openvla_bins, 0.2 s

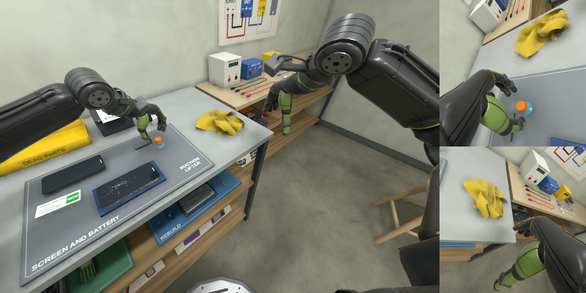R 157 -77 457, 0 74 67, -19 -66 73, 96, tips 15 -12 123, 21 106 124, 4 106 125, -13 107 122, -28 104 102. L -212 -43 535, 1 71 70, -34 66 -67, 50, tips 15 -14 124, 24 -79 125, 6 -80 125, -10 -40 66, -21 -39 60. Base. Camera 1197, 0 -74 -68

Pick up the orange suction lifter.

128 128 128 128 128 128 255 128 128 128 128 128 128 128 128 128 128 128 128 128 128 128 128 130 129 128 128 128 133 128 128 128 128 128 128 128 128 128 128 128 128 128 128 128 128 128 128
